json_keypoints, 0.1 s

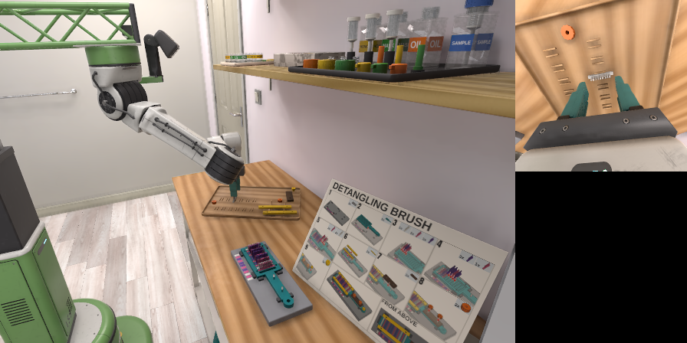R 692 125 53, 0 0 -100, 48 88 0, 50. Base. Camera 412 -997 620, 30 87 -38, 94 -34 -4
{"arm": {"points": [691.8, 125.1, 172.9, 675.3, 94.3, 52.8, 709.2, 156.0, 52.9]}, "base": [0.0, 0.0, 0.000]}

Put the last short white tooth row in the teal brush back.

{"arm": {"points": [692.7, 124.6, 169.5, 676.2, 93.7, 49.4, 710.1, 155.4, 49.6]}, "base": [0.2, 0.2, 0.000]}
